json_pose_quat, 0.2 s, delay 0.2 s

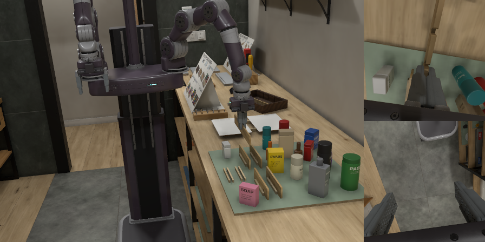R 316 -166 313, -1 0 -100, 0 100 0, 94. L 372 426 114, -1 0 -100, 2 100 0, 5. Base. Camera 1858 39 705, -94 8 -34, 11 99 -7
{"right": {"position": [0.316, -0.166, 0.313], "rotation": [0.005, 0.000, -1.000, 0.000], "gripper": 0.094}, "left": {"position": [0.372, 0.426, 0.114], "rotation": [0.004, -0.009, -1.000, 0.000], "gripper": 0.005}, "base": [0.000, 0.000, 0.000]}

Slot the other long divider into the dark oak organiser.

{"right": {"position": [0.302, -0.165, 0.317], "rotation": [-0.002, 0.000, -1.000, 0.001]}, "left": {"position": [0.360, 0.426, 0.118], "rotation": [-0.002, -0.009, -1.000, 0.000], "gripper": 0.000}, "base": [-0.077, 0.006, -0.007]}
